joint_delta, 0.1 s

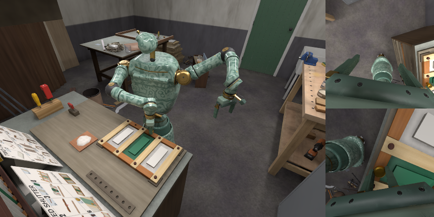R joints 96 -10 -91 75 121 -107 9, 435 125 70, 0 0 -100, 94 35 0, 30. L joints 41 131 -39 113 149 -91 67, 282 537 218, 0 0 -100, 70 -71 0, 110. Torso joints 284. Base. Camera 1123 444 827, -75 -26 -61, -34 94 1

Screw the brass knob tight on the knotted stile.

R533498460500519549732491 L499499500499500500500500 B500500500
